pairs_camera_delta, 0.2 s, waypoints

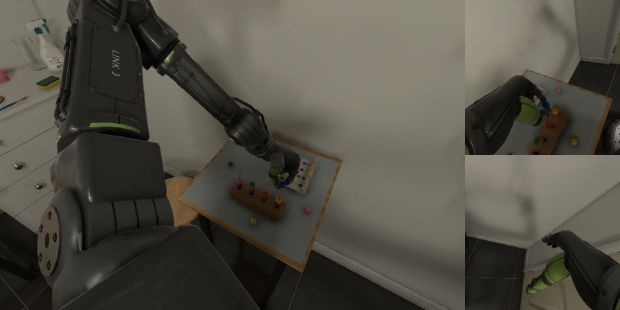R 512 177 163, 0 70 72, 78 -45 44, 96, tips 15 -12 123, 21 106 124, 4 106 125, -13 107 122, -28 104 102. L 136 74 605, 6 79 61, -91 29 -29, 5, tips 17 -33 123, 16 -60 125, 7 -45 63, -10 -43 56, -22 -41 51. Base. Head 51 46. Camera 636, 0 -70 -72

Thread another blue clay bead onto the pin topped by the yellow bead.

R: position x=-1 y=+0 z=+0 | L: position x=+1 y=+26 z=+27 rotation rx=+0.0 ry=+0.0 rz=-0.1 grip=-5 thumb thumb_x=+1 thumb_y=-8 thumb_z=-2 index index_x=+1 index_y=+8 index_z=-3 middle middle_x=+0 middle_y=+0 middle_z=+1 ring ring_x=+1 ring_y=+0 ring_z=+0 little little_x=+1 little_y=+0 little_z=+0 | base forward=+0 left=+0 turn_left=+0.0 | head pan=-0.1 tilt=+0.0
